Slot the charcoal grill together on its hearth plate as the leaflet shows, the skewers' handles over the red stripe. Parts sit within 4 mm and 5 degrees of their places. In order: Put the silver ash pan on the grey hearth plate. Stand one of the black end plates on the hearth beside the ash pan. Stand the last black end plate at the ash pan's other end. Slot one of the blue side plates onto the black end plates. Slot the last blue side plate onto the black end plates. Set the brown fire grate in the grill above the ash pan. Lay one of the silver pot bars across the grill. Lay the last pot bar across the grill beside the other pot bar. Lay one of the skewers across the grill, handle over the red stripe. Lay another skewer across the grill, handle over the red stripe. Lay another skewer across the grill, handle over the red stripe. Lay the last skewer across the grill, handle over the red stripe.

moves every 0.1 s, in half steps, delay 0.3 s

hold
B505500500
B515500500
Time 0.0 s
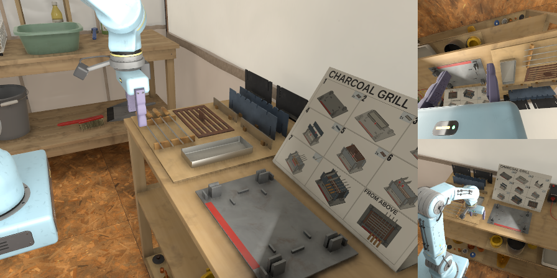C528 R458568417499600500457499590072e393471399

B524500500
B523500500
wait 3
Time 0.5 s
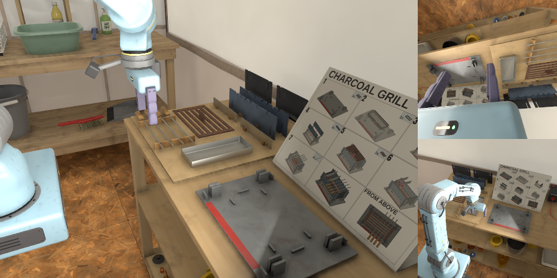C528 R465569420499600500457499590072e400471403

R507510517
R516520535500502500500
R526534560500506500500
R533544576500508500460
R536552589500506500460
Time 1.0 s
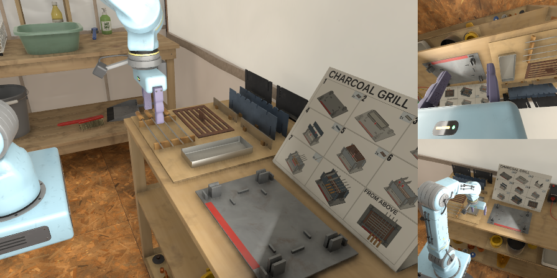C528 R467571425499600500458500591072e404472404

R534552589500506500460
R536554591500508500460
R536554589500508500460
R536552591502508498462
R536550589502508498500
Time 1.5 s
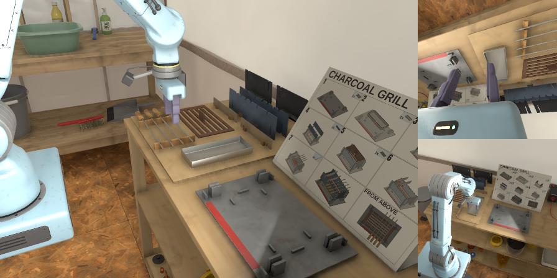C528 R476584446499600500464500593038e423479417

R536552589500508500500
R534552587500506500500
R532552580500506498500
R527550566500506498500
R519540545
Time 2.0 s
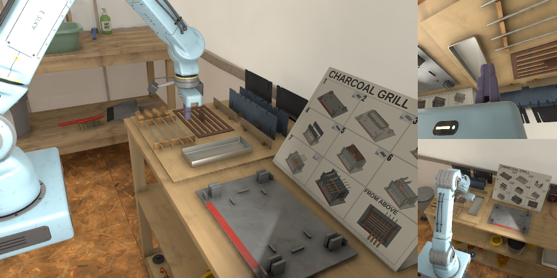C528 R486598471499600500470500595000e438493434

R510526523502502500500
R503512508
hold
R500500500
R500500500
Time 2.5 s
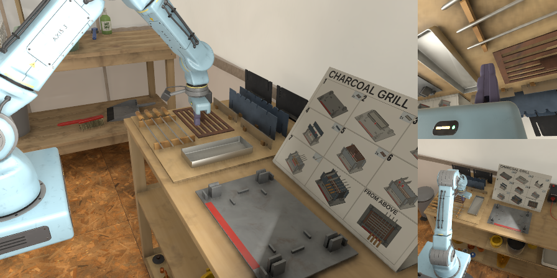C528 R490608481499600500473500596000e444502443

R500502500
R500516500
R502532500
R502540500498500500500
R500540500
R498534500
R496526498
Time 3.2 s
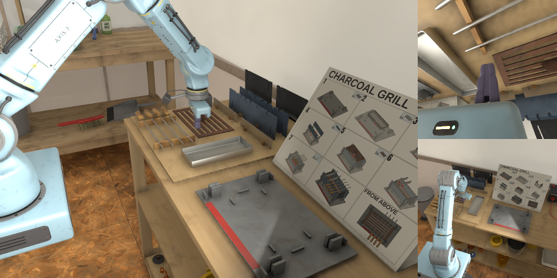C528 R491612482499600500473500596000e446505445

R492512497
R486504497
R478500496500502500500
R464500497500504502500
R450502497500506502500
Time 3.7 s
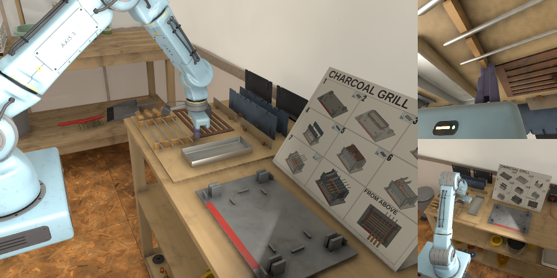C528 R490619481500600500473500596000e448507447

R442502496500506502500
R430502495498508504500
R422500497498510504500
R418500496500510502500
R414500496500510502500
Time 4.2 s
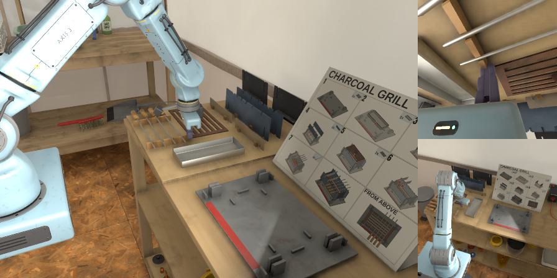C528 R482619481501600500477500597000e442503448

R414500494498510504500
R414500496498510504500
R414500494500510502500
R414500494500510502500
R422500493498510504500
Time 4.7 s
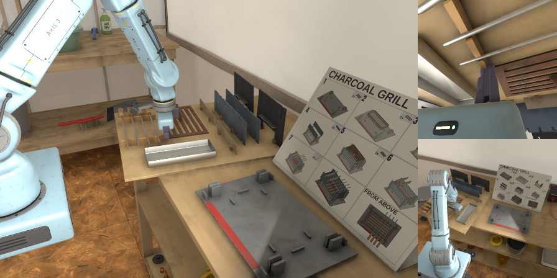C528 R462619481501600500486500599000e431497451

R432500495498508504500
R448500496
R466498496500502502500
R484498497
R498500500
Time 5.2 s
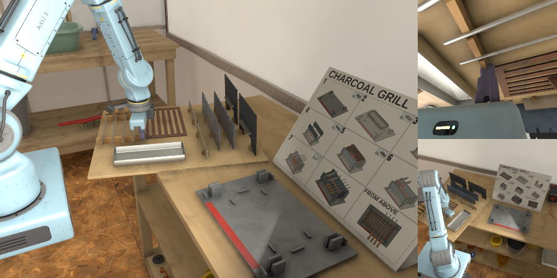C528 R445619480501600500495500600000e422494454

hold
hold
hold
hold
hold
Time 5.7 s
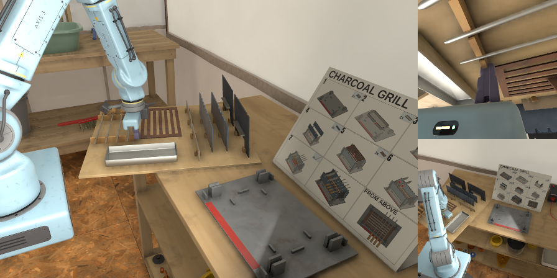C528 R443619480500600500495500600000e421494454

hold
R502484500
R502468496500500500518
R510452479500496500500
R519448461498492502500
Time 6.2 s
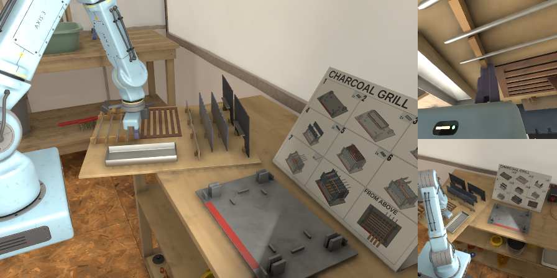C528 R443619480500600500495500600000e421493453

R526466446498490502500
R524494442500488500500
R519508455500490500500
R512510473
R505508490
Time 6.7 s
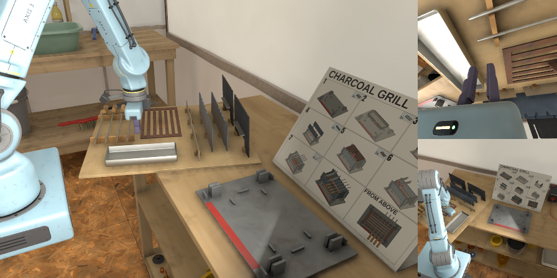C528 R447609471499600499489501599018e421486441

hold
hold
hold
R502514498
R504528498500498500500
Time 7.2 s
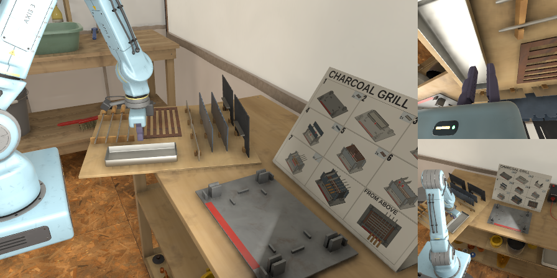C528 R449610466499600499486501599018e423487440

R504538498
R502538496
R500530496
R500518496
R500508498
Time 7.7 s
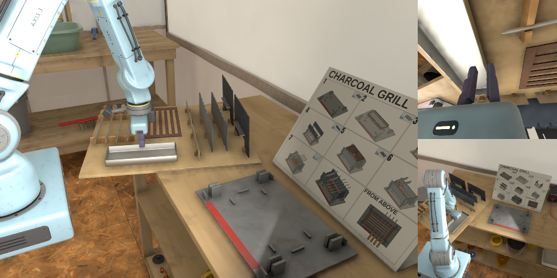C528 R450618465499600499485501599018e428491444

hold
R500500500
R500500500500500500482
hold
hold
hold
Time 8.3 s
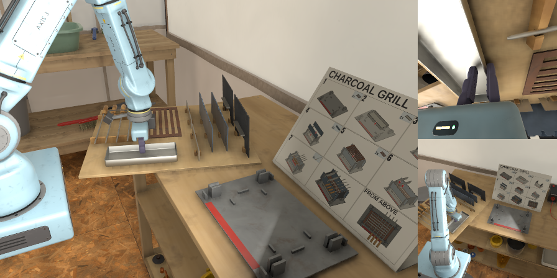C528 R450620465499600499485501599018e430493445

hold
hold
R500494500
R500484500
R504466496500498500500
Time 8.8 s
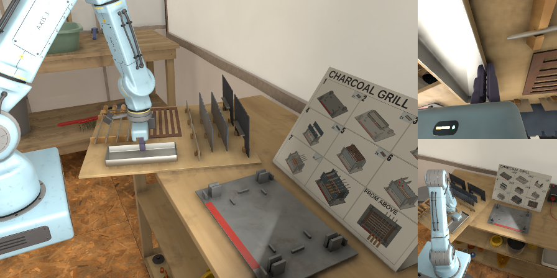C528 R450620465499600499485500599002e430493445

R509446491500494500500
R522446477500484498500
R537466460500474500500
R548486449500466500500
R550496447500464500500
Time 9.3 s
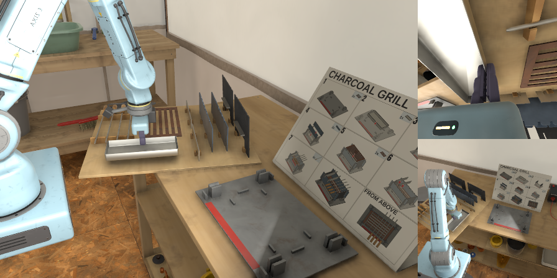C528 R452610462500600500479500598002e425486437

R550498447500464500500
R550498445500464500500
R550498445498464498500
R550498447498464498500
R550498447500464500500
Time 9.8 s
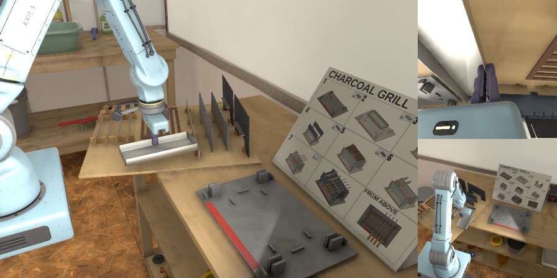C528 R466608448499600500448499585002e434486424

R550498445500464500500
R550500445500464500500
R552500445500462500500
R552500445500462500500
R550500447500464498500
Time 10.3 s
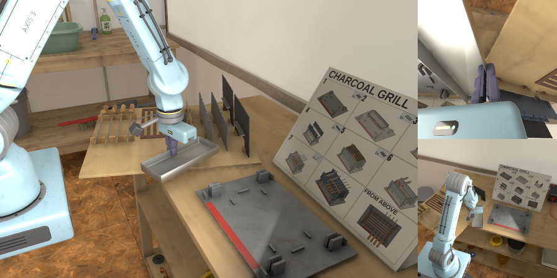C528 R478608435499600500424500565002e442488411

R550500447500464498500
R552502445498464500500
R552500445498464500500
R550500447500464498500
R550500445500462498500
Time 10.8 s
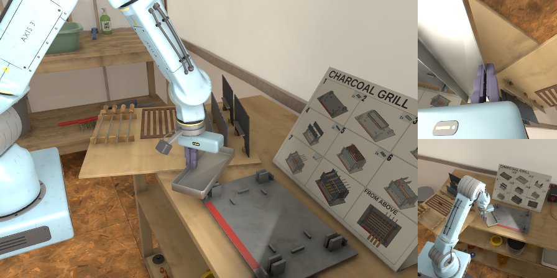C528 R493608418499600500405499532002e449492398

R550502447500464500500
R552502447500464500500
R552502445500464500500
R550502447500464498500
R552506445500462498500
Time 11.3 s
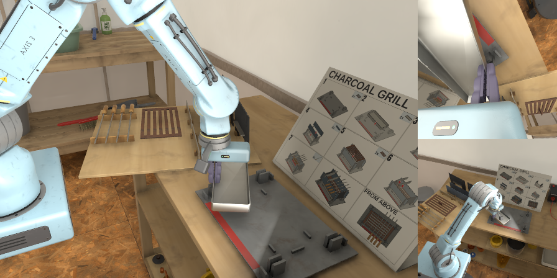C528 R505609405499600500400499501002e455498385

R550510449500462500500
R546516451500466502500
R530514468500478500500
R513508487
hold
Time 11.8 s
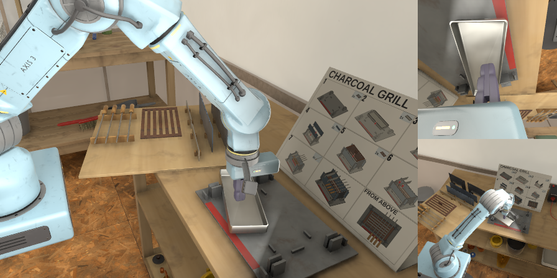C528 R519610391500600500406500467000e460507374

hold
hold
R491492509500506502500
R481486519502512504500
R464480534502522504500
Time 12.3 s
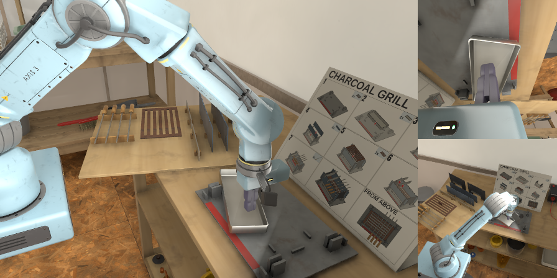C528 R522612388500600500408500461000e461509373

R453478543502530506518
R451480547501530508500
R457490539504526506500
R468502532504520504500
R481508519502512502500
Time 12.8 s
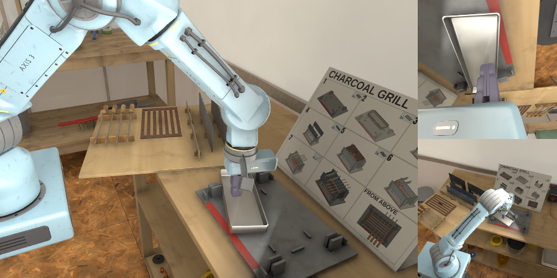C528 R512607397495600502402496480007e457502378

R491508507500506502500
hold
hold
hold
R502512498502500502500
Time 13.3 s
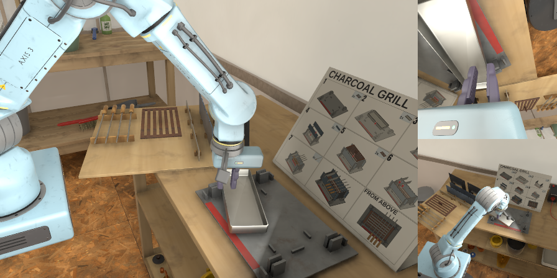C528 R507608402493600504401494491018e456500381

R504526496502500504500
R504536496
R502536500
R502528502
R502518502
